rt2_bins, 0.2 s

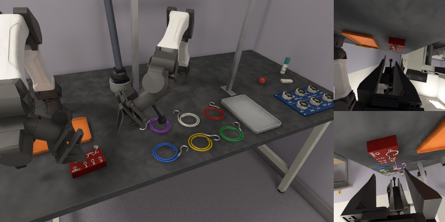R 399 -265 74, -3 78 -63, -100 -3 1, 75. L 389 -136 97, -14 -82 -55, 99 -15 -2, 30. Camera 891 -290 556, -68 43 -59, 49 87 7

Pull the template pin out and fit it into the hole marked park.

1 128 128 128 128 128 128 0 128 128 128 128 128 128 154
